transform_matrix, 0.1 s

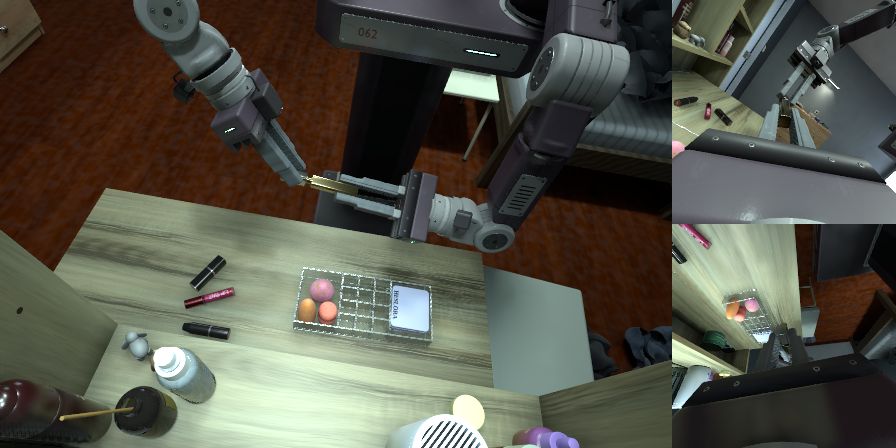R 429 -193 206, 7 56 -83, -100 -1 -9, 19. L 430 -110 183, 1 -99 14, -90 5 42, 19. Camera 808 -117 652, -55 1 -83, -14 99 10
right matrix: 0.063 -0.996 0.071 0.429 -0.828 -0.012 0.560 -0.193 -0.557 -0.094 -0.825 0.206; gripper: 0.019
left matrix: 0.427 -0.904 0.008 0.430 0.132 0.053 -0.990 -0.110 0.895 0.423 0.142 0.183; gripper: 0.019

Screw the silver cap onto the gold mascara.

right matrix: -0.001 -1.000 -0.007 0.429 -0.826 -0.004 0.564 -0.191 -0.564 0.006 -0.826 0.204; gripper: 0.001
left matrix: 0.000 -1.000 -0.002 0.429 0.139 0.002 -0.990 -0.113 0.990 0.000 0.139 0.185; gripper: 0.016
